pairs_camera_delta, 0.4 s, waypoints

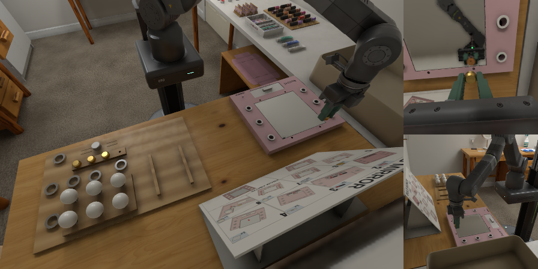R 398 -62 608, 2 59 81, 93 -31 20, 22. Base. Camera 553, -3 -59 -81

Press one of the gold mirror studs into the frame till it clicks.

position x=+10 y=+4 z=+6 rotation rx=+0.1 ry=+0.1 rz=-0.5 grip=-22 | base forward=+0 left=+0 turn_left=+0.0
